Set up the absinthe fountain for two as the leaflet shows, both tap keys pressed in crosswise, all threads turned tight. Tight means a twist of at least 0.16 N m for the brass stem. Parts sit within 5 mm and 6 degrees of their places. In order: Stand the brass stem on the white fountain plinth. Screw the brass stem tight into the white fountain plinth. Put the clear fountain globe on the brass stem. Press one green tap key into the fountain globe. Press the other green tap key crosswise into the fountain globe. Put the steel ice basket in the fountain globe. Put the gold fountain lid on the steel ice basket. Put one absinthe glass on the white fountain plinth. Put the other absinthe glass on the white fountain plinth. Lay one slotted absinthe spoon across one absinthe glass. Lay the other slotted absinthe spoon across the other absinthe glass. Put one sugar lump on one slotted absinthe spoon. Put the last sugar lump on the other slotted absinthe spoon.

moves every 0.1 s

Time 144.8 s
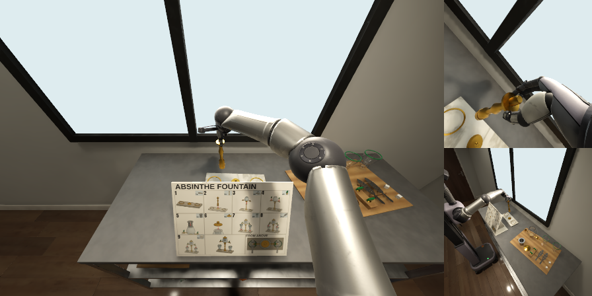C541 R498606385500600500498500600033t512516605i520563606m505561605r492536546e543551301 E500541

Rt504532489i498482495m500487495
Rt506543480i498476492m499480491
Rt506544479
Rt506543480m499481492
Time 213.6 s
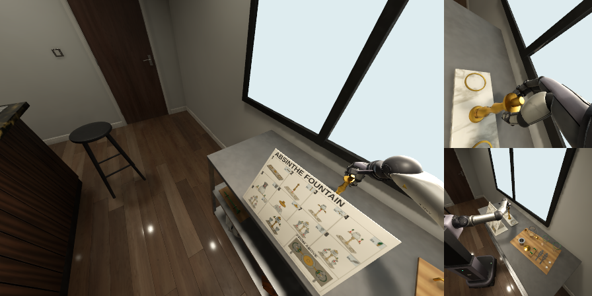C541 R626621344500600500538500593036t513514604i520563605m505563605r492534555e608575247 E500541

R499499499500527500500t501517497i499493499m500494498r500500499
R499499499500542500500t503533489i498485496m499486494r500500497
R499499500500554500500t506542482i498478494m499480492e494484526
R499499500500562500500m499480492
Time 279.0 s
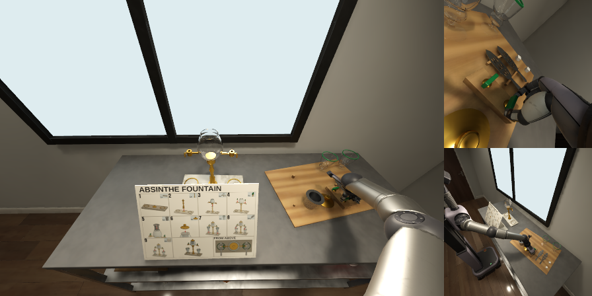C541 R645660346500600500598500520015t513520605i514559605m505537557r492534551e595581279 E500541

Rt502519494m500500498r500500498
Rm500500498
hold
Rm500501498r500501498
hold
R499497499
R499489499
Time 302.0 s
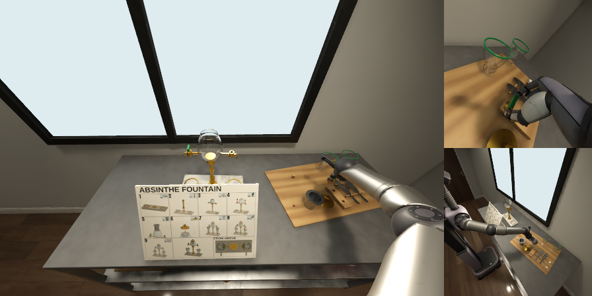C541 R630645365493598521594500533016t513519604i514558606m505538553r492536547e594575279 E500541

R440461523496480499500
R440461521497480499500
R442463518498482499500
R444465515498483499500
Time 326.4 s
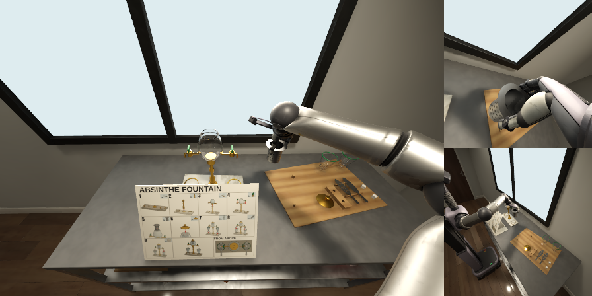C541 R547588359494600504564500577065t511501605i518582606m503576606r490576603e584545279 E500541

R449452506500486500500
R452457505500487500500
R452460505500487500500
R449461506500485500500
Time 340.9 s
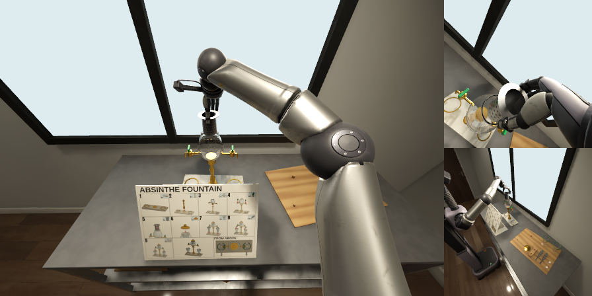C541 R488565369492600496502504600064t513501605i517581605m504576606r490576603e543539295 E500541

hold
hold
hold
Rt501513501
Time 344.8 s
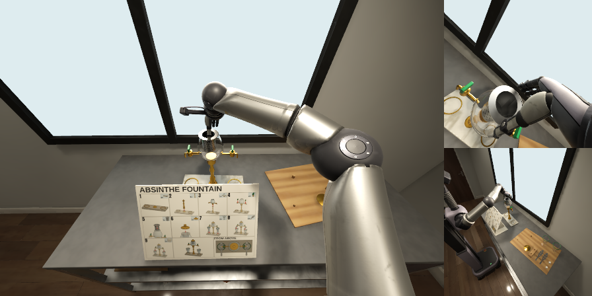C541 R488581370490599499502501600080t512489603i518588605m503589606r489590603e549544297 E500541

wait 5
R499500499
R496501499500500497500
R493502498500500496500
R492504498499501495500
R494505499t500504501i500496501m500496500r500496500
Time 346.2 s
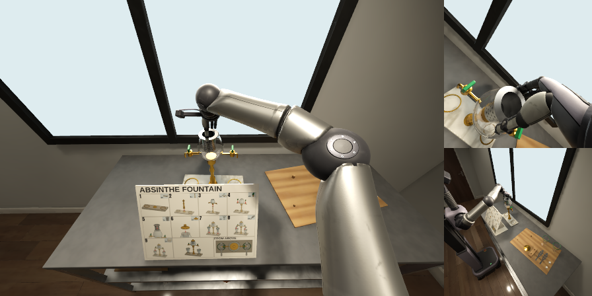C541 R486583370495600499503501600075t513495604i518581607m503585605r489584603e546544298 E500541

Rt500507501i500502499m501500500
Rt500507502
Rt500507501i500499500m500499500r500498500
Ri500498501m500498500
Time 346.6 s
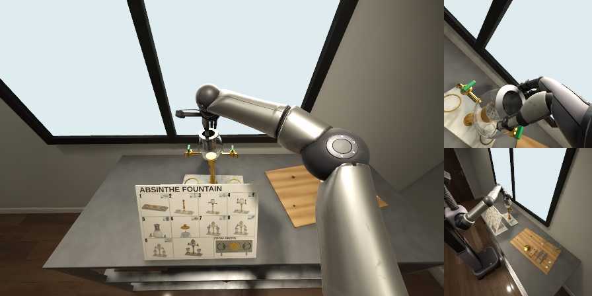C541 R486583370495600499503501600072t513499606i518584606m504585605r490582602e546544298 E500541

Ri500497501
Ri500495501
hold
Ri500496501
Rr500499500
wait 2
R500500499
R502499498
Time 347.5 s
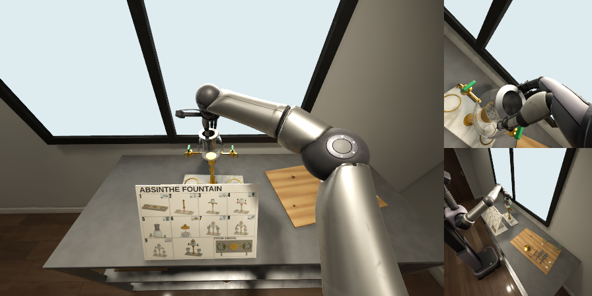C541 R486583370495600499502501600071t513499605i518583606m504584605r490580602e546544298 E500541

R503499498
R504499498
hold
hold
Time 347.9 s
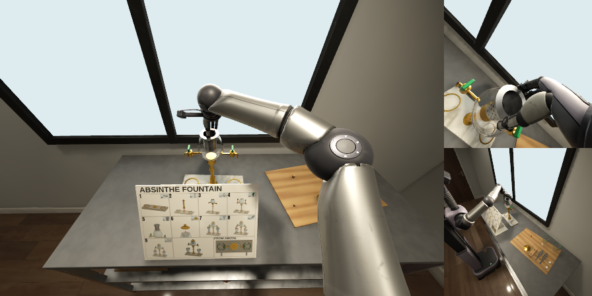C541 R487583370495600499503501600071t513499605i518583606m504584605r490580602e547544297 E500541

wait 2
Rt500503500i499497500m500499500
Rt500501500i500499500
Rt500499500i500501500m500501500r500501500
Rt500498500i500503500m500503500r500503500
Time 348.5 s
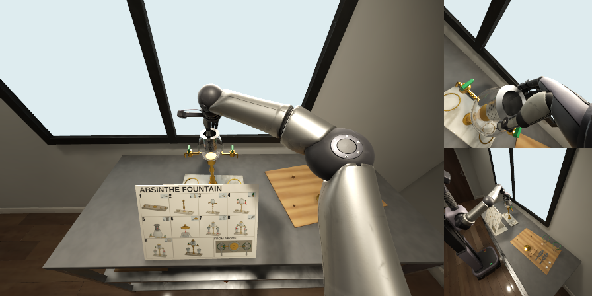C541 R487583370495600499503501600072t512499605i518584606m504584605r490580602e547544297 E500541

Rt500497500m500504500r500504500
Rt500496500m500505500r500505500
Rt500495499i500502499r500506500
Rt500497499r500504500
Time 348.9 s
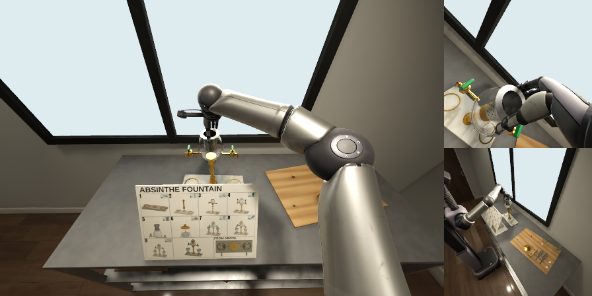C541 R487583370495600499503501600079t512495605i518584606m504588605r490585602e547544297 E500541

hold
hold
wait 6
R500498499
R500491499
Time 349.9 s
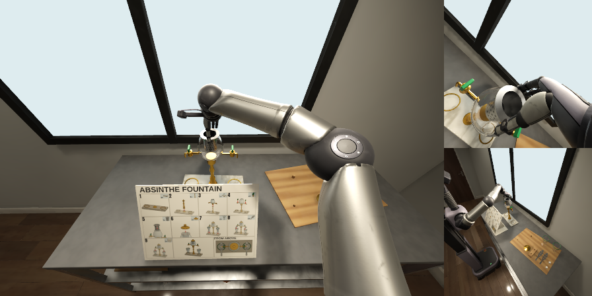C541 R487583370495600499502501600080t512492604i518584606m504589605r489587602e547544297 E500541

R500483499
R500476499t500499500r500503500
R500474499t500498500i500505499
R501480499
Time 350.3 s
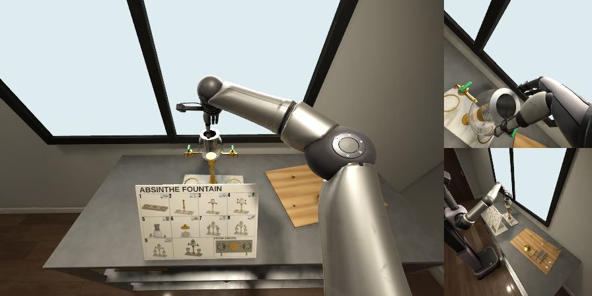C541 R487577370495600499502501600080t512491604i518584606m504589605r489590602e546542297 E500541

Rt500498500i500505499
hold
R499498499
hold
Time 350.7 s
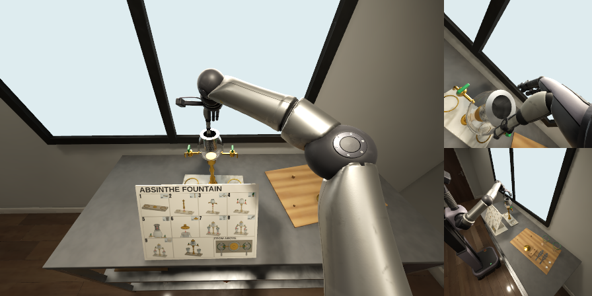C541 R488575370495600499502501600080t512489603i518588605m504589605r489591602e545541296 E500541

hold
Rm500499500
Ri499502499m500488500r500492501
Ri497502499m500463489r500472498
Ri496502499m501451469r501449479
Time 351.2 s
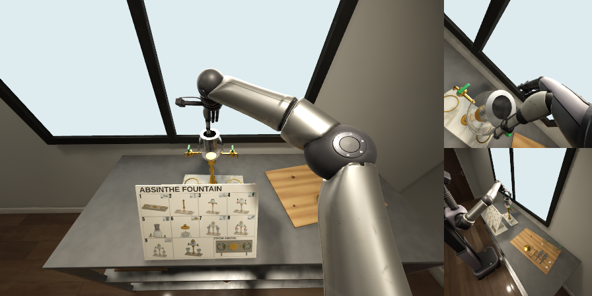C541 R488575370495600499503501600078t512490603i516586605m504575605r489581603e545541296 E500541

Ri496503499m501463461r502452458
Rm501482471r500472460
Rr500492475
Rm501498494r501499492
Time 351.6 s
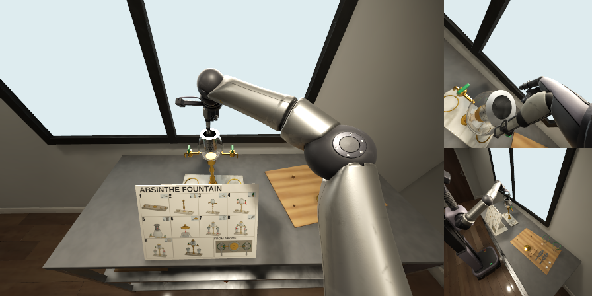C541 R488575370495600499502501600060t512490603i513589604m505537567r491534561e545541296 E500541

Rm501500495r501500495
R501499498t500502501i500497501
R509500496501504502500
R521501494502508505500t500505501i500495501
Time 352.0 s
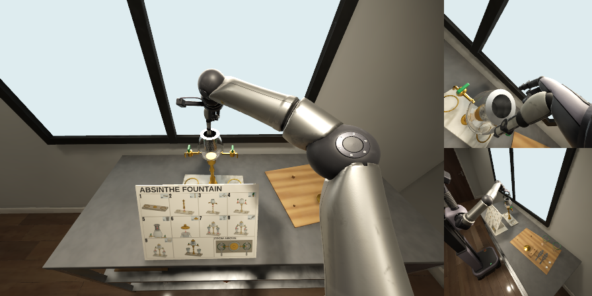C541 R488575370494600499503501600058t512491604i513587604m506537562r492534556e546541296 E500541

R539503490503515510500
R554507486504520513500t500505501i500495501
R566512483505525515500t500504501i500495501r500500499
R571517480507527516500t500507501i500492501m500500498r500500497
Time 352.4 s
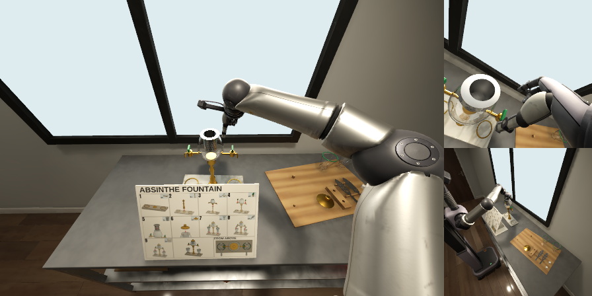C541 R506577366481598507526498596049t512497605i513581606m506537562r492534556e562540291 E500541

R571523479507529515500t500503500i500496500m499500500r500500499
R570528477508530514500t500502499i500497499r500500501
R568532477508530512500t500501499i500498499
R566536478508531510500t500502500i500496500m500500501r500500501
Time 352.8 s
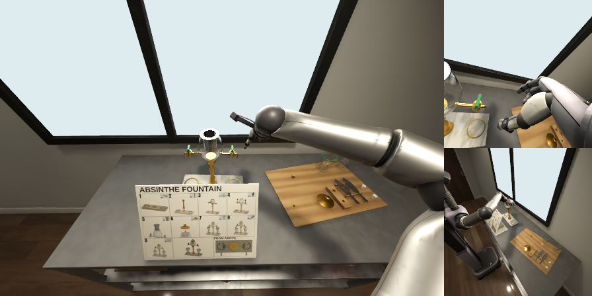C541 R525585361471593522553497585043t513501605i513576605m505537562r492534555e582544280 E500541

R565539478508530509500t500504500i500496500
R563540479508530507500t500505500i500494500e536530473
R562542479508530506500t500503500e532533475
R561544479507530505500t500503500i500496500
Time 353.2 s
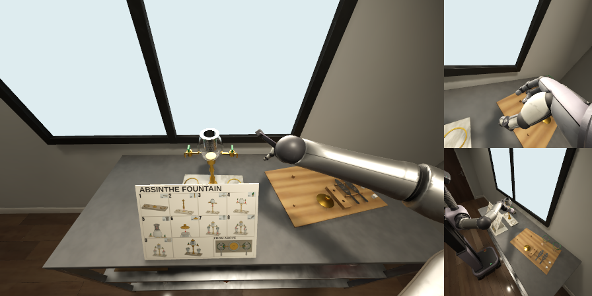C541 R549599355474587541581496559035t512505605i513569605m505537563r492534556e595553271 E500541

R560545480507530505500t500503500
R559546480507529504500t500503500
R558546481507529503500t500503500
R557547481507529502500t500504500
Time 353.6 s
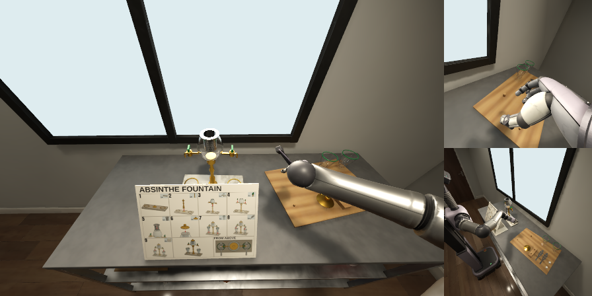C541 R569614349485583555595497530031t512508605i513568605m505537563r492534556e602563264 E500541

R558547482507529501500i500495500m500500499r500500499
R558547482507529501500i500499500m500499500r500500499
R559547482506529501500t500503500i500496500m500500499
R559546482506529500500t500501500i500502500m500500501r500500501
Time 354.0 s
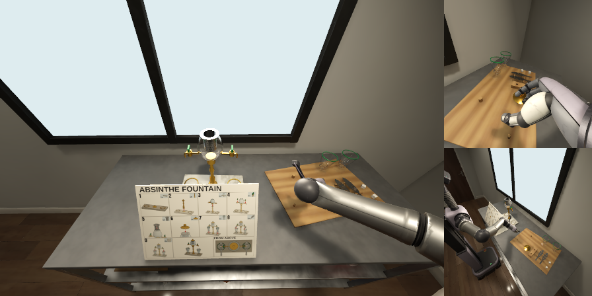C541 R588629344503578562600498498026t513512605i513565605m505537562r492534555e604570261 E500541

R559545483506528500500r500500501
R559544484506528499500t500499500
R559542485506527499500
R556539486505526499500
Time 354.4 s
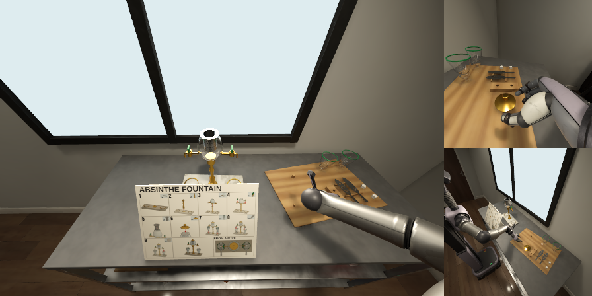C541 R608643339522574564595499468028t513511605i513567605m505537563r492534556e604573262 E500541

R547531489504522499500m500500499
R536523491503517499500
R522513495502510499500
hold
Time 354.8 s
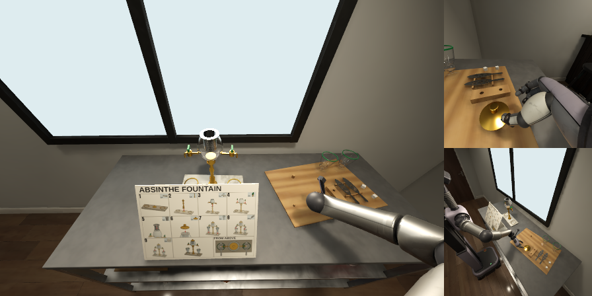C541 R619650337534572561588499452028t513511605i513567605m505537562r492534556e603575266 E500541

hold
R500500499
hold
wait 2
R500504505
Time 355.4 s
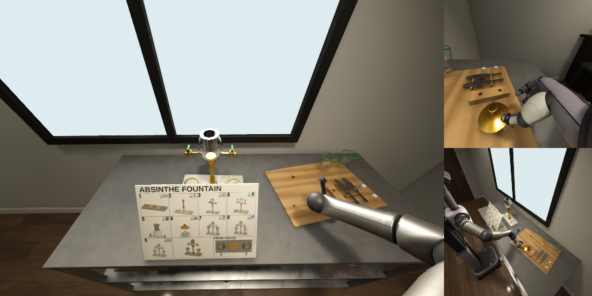C541 R620651337535571561587499451028t513511605i513567605m505537562r492534556e603576266 E500541

R502510510
R504515515
R505517517e490509520
R506517517
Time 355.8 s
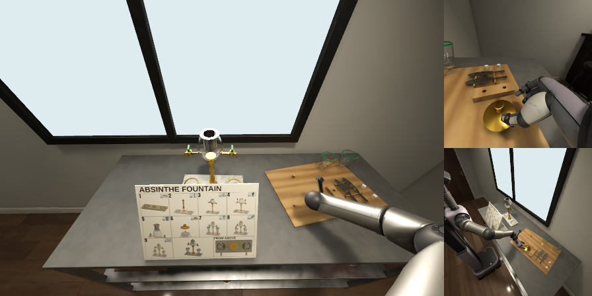C541 R622655340535571561587499451028t513511605i513567605m505537562r492534556e600577271 E500541

R506516516
R507515514
R506514513
R504510509
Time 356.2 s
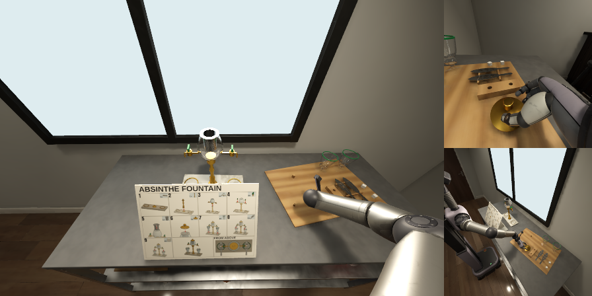C541 R624660346535571561587499451028t513511605i513567605m505537562r492534556e596579277 E500541

hold
hold
Rt500504500i500496500
Rt500512500i500488500
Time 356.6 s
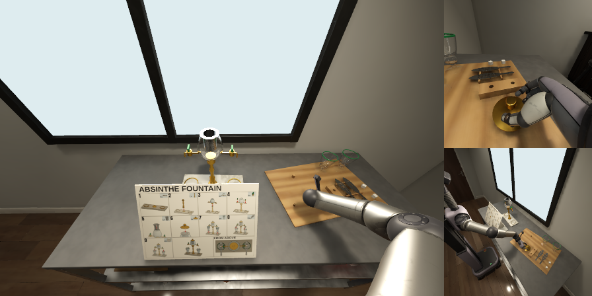C541 R625661347535571561587499451026t513513605i513565605m505537562r492534556e595580278 E500541

R499498499t500512500
Rt500512500i500488500
Rt500504500i500498500
R499499499t501505498i501494498r500500499
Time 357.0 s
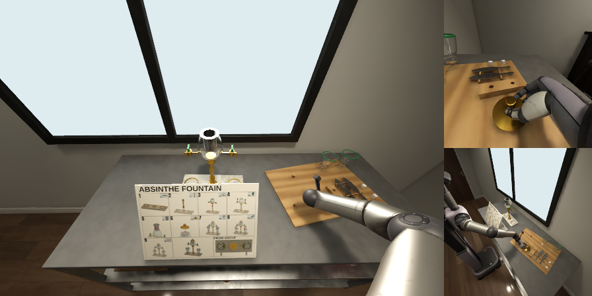C541 R625661347535572561587499451010t512523605i513555606m505537562r492534556e596580278 E500541

Rt501512496i502488496m500500497r500500497
Rt502518493i503481493
hold
Rt502518494m500500497r500500498
Rr500500498
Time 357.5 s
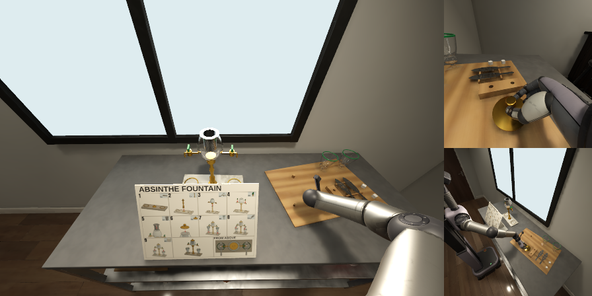C541 R625661347535572561587499451007t513525604i514553605m505537558r492534552e595580278 E500541

Rm500500497r500500498
Rm500500497r500500498
hold
Rm500500498r500500498
hold
Rm500501498r500501498
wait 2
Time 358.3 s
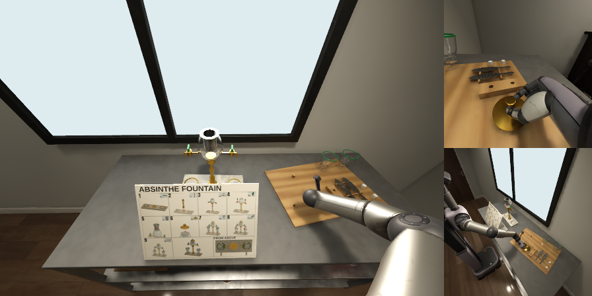C541 R625661347535572561587499451008t513525604i514553605m505538553r492535548e595580278 E500541

R498490500
R496482502r500501499
R488475505501498500500
R480473508501495500500
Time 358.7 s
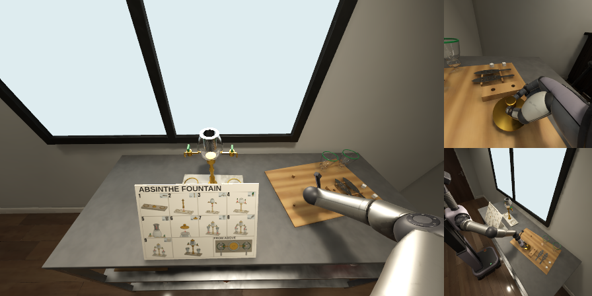C541 R623656348534571561588499452008t513525604i514553605m505538553r492536547e596578277 E500541

R470470512501493499500
R464468516501491499500
R456463519501490499500
R450458520501489500500
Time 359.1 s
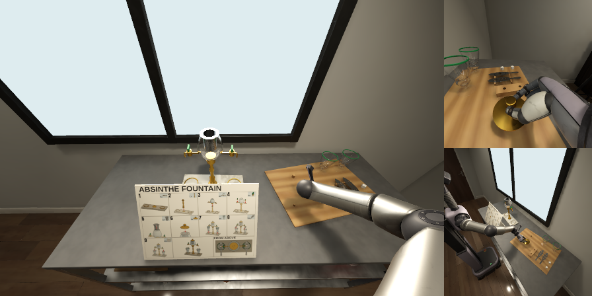C541 R611646353528571565592499461008t512525604i514553605m505538553r492536547e596574277 E500541

R446452521500488500500
R444448520500487500500e495481504
R444446519500488500500
R443445518500488500500t504517494
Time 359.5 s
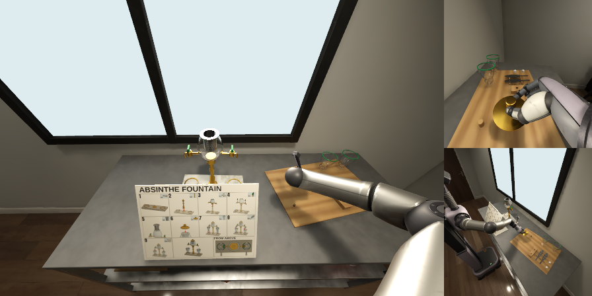C541 R594631359519571568596499473008t512525604i514553605m505538553r492536547e595568278 E500541

R443444517500488500500
R443443516499488500500
R443443515499489500500
R443443514499489500500
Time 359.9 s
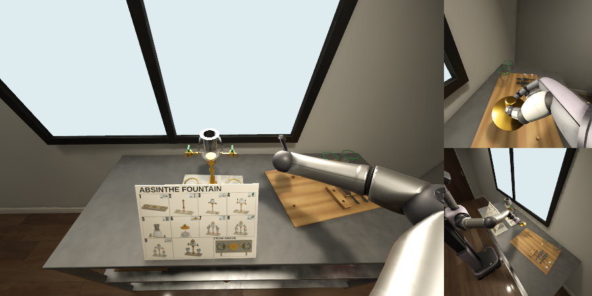C541 R576613365510571569599499486008t514525604i514553605m505538553r492536547e590560281 E500541

R442444513499489500500
R442444512499489500500
R441444511499489500500e475477512
R440445510498490500500
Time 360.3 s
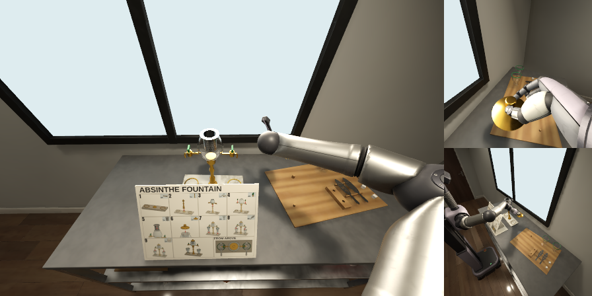C541 R557596369502572569600499498008t514525604i514553605m505538553r492536547e583552285 E500541

R440449509498490500500
R442452508499490500500
R449460506499491500500
R454466504500492500500
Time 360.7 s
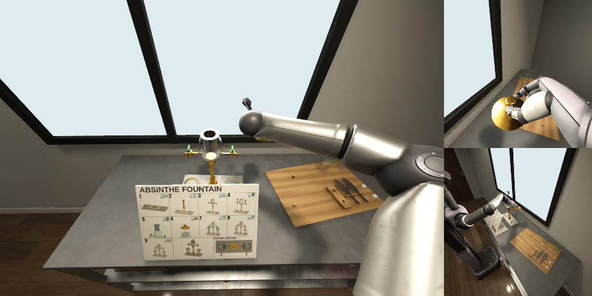C541 R541583371496574568600499507008t514525604i514553605m505538553r492536547e573545289 E500541

R453468504500492500500
R447468504500491500500
R441469504500491500500
R438473503500491500500
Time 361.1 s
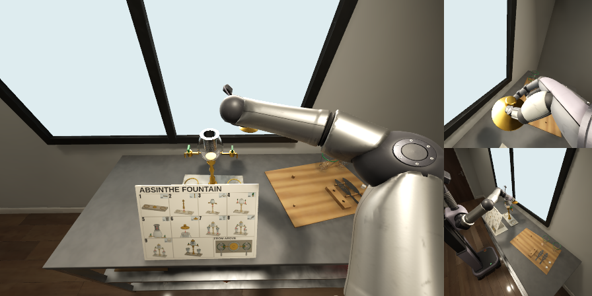C541 R523572373489574566598499517008t514525604i514553605m505538553r492536547e563541291 E500541

R442480501500491500500t501517494
R447487500501492500500
R448495499501492501500
R446500498502492501500
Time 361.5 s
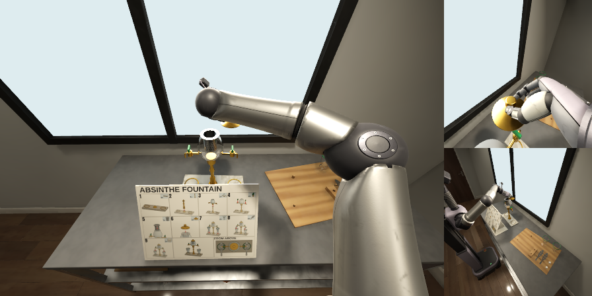C541 R506568374483574566597499526007t514525604i514553605m505538553r492536547e552539294 E500541

R450505498502493501500e470506508
R458507497502494500500e476507507
R474506497
R487502498
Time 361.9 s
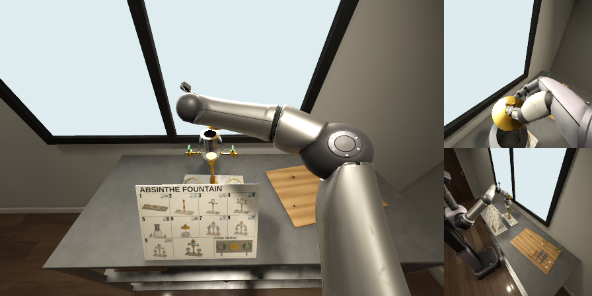C541 R493570373479572566595499532007t514525604i514553605m505538553r492536547e543540296 E500541

hold
hold
hold
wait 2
R495500494500500501500
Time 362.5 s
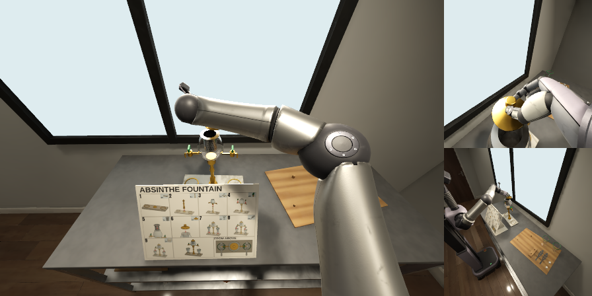C541 R493571373478572566595499532007t514525604i514553605m505538553r492536547e543541296 E500541

R491501490
R487502486499500501500
R486503485499500501500
R489505487
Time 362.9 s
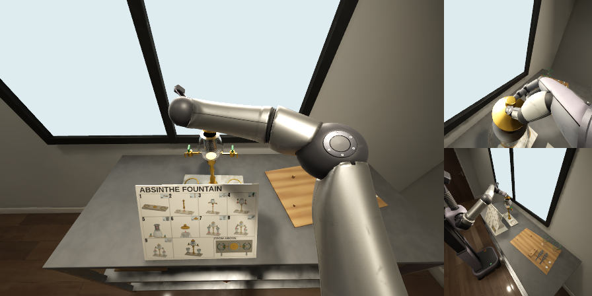C541 R489572369477573565595501532007t514525604i514553605m505538553r492536547e541540296 E500541

R493507491500500501500
R496506495
hold
hold
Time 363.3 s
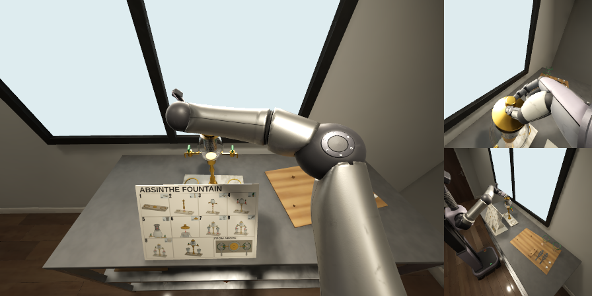C541 R488574368477572565595501532007t514525604i514553605m505538553r492536547e541541296 E500541

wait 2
R500499498
R500501498
R500503498
R500505499
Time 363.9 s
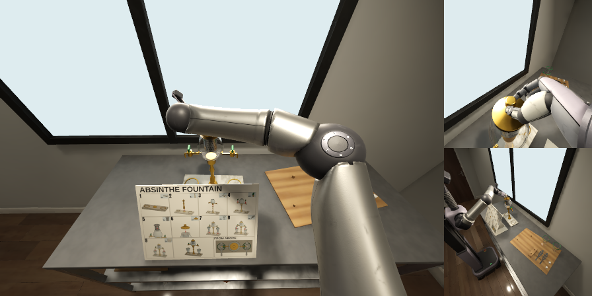C541 R488575368477572565595501532007t514525604i514553605m505538553r492536547e541541296 E500541

R499506499
R499507499
R499507499
R500506499
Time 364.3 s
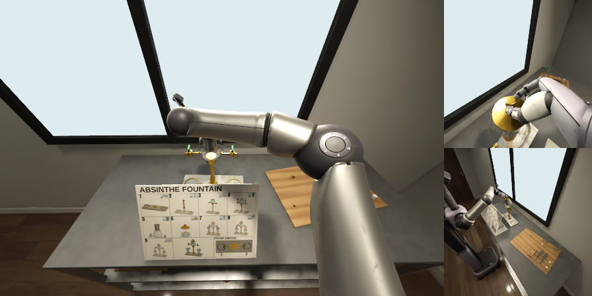C541 R488577368477572565595501532007t514525604i514553605m505538553r492536547e541542297 E500541

R500504499
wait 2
Rt501511497i501488496
Rt500503499i500497499
Rt500499500i500501500
Rt500498500i500503500
R499500499t500497500i500504500
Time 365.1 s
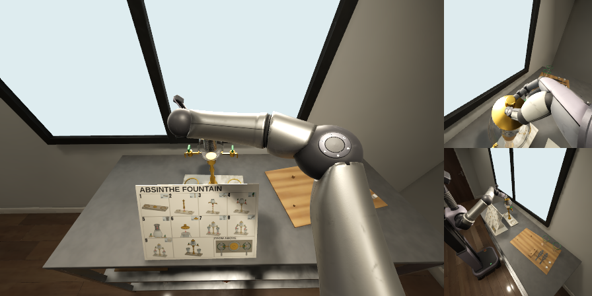C541 R488578368477572565595501532010t514523604i514554605m505538553r492536547e541542297 E500541

Rt500494500i500505500m500500501r500500501
Rt500490500i500509500m500499504r500499504
Rt499492500i499508500m500500505
Rm500500505r500499505
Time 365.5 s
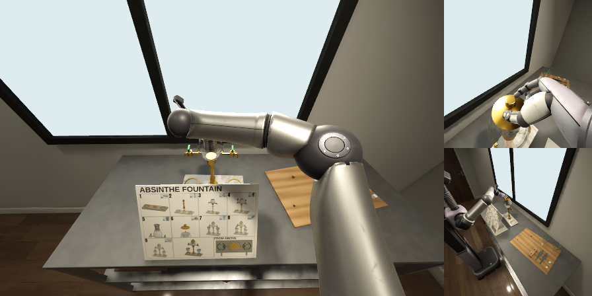C541 R488578368477572565595501532022t513515604i514563605m505537556r492535550e541542297 E500541

Rm500500505r500499505
Rm500499504
Rm500499503
R500498497m500500502r500500501
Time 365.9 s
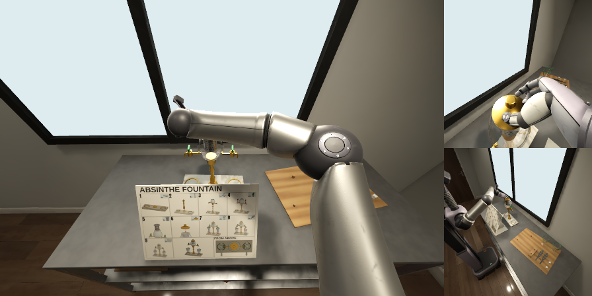C541 R488578368477572565595501532025t513513604i513565605m505537561r492534555e541542297 E500541

R502491490
R505483484m500500501
R507476479
R507476479
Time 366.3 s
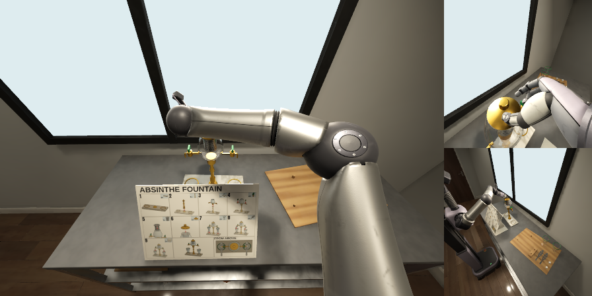C541 R489573363477572565595501532025t513513604i513565605m505537563r492534555e544539295 E500541

R504483484
hold
hold
hold
